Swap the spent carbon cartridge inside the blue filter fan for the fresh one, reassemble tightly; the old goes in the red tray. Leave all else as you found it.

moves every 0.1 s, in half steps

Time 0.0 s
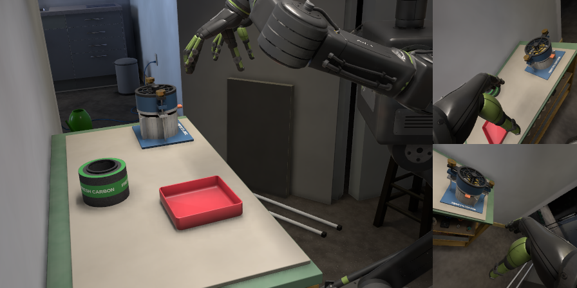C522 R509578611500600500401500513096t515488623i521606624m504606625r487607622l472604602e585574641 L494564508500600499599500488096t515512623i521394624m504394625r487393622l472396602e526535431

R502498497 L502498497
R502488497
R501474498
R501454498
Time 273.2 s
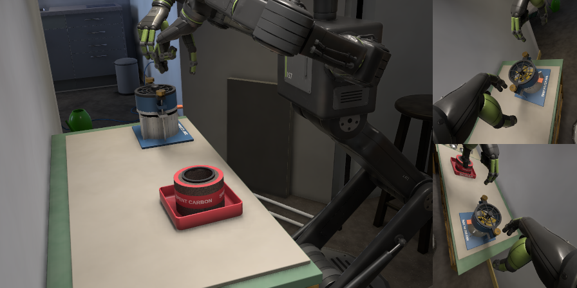C522 R450568599499600500450500414069t515504625i524589625m506589625r490540566l478540559e501551673 L471569534499600500591501458069t515495624i524411625m506411626r490460566l479461559e527535457

R520480544 L544480473
R512490523 L526490483
R506496510500500500500
hold
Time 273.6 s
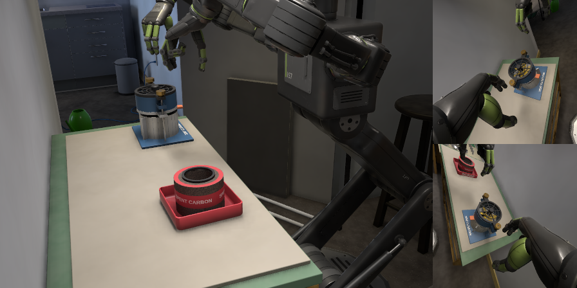C522 R452567604500600500450499414070t514504625i524589625m506589625r490540566l478540559e505553676 L476567531500600500591500458070t515495624i524411625m506411626r490460566l479461559e531535453

hold
hold
hold
hold
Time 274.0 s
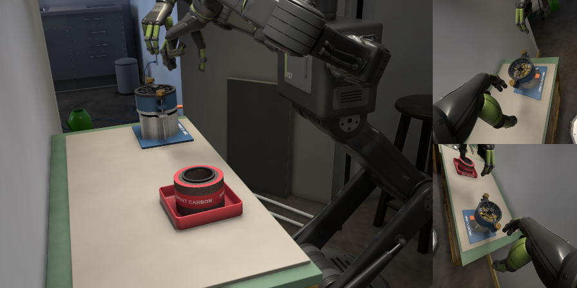C522 R452567604500600500450500414070t514504625i524589625m506589625r490540566l478540559e505553676 L476567531500600500591500458070t515495624i524411625m506411626r490460566l479461559e531535453

hold
hold
hold
hold
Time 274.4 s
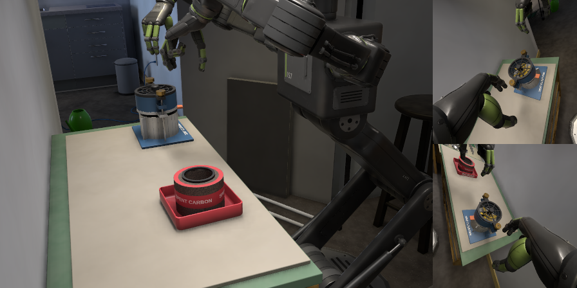C522 R452567604500600500450500414070t514504625i524589625m506589625r490540566l478540559e505553676 L476567531500600500591500458070t515495624i524411625m506411626r490460566l479461559e531535453

done
